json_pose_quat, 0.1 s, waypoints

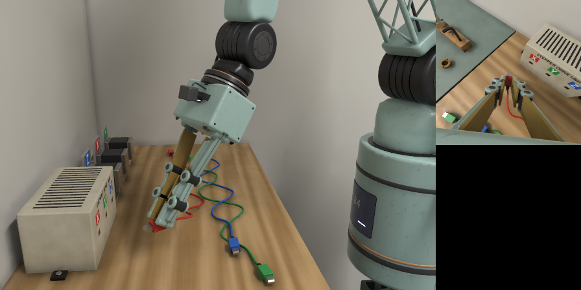R 633 252 94, 46 30 -84, 53 -85 -1, 17. Base. Camera 598 881 413, -9 -95 -30, -100 9 0
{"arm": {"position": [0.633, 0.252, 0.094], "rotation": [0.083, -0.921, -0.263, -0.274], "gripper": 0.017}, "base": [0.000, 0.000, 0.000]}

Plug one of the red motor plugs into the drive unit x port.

{"arm": {"position": [0.653, 0.248, 0.091], "rotation": [0.044, -0.945, -0.155, -0.284], "gripper": 0.000}}
